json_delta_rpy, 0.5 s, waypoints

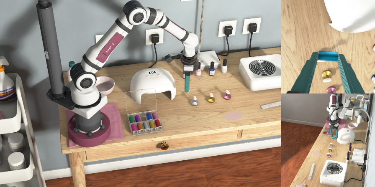R 379 -225 854, 8 4 -100, 85 51 9, 40. Camera -964 -952 2119, 61 44 -65, 58 -82 -1

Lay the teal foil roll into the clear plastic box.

{"arm": {"position": {"x": -188.9, "y": 44.2, "z": 1.6}, "rotation": {"roll": 4.0, "pitch": -5.9, "yaw": 13.6}, "grip": 0.43}}
